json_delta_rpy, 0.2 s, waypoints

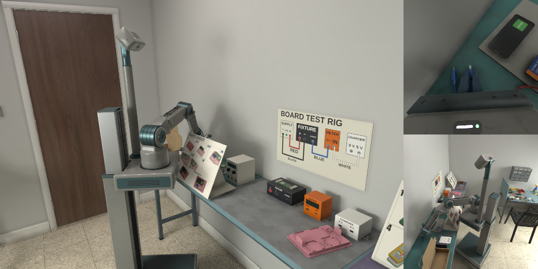R 381 562 18, 55 -22 -81, -37 -93 0, 7. Base. Camera 343 -1344 701, -2 97 -26, 100 1 -4

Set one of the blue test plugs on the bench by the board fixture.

{"arm": {"position": {"x": -0.6, "y": -1.0, "z": 33.8}, "rotation": {"roll": 0.1, "pitch": 0.1, "yaw": 0.1}, "grip": 0.00}}
